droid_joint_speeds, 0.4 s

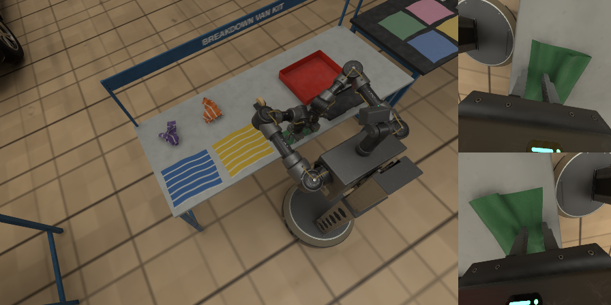R joints 105 6 -106 119 -71 6 113, 402 -52 21, 0 0 -100, -100 2 0, 28. L joints 106 8 -107 122 -69 6 114, 399 68 22, 0 0 -100, 100 3 0, 28. Torso joints 606. Base. Camera -134 696 1407, 43 -15 -89, -48 -87 -9

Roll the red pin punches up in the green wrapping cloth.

[-0.02, -0.01, -0.01, -0.01, 0.00, -0.02, -0.01, 0.75, -0.02, 0.00, -0.01, -0.02, 0.00, -0.02, -0.02, 0.74, 0.000, 0.000, 0.000, 0.000]
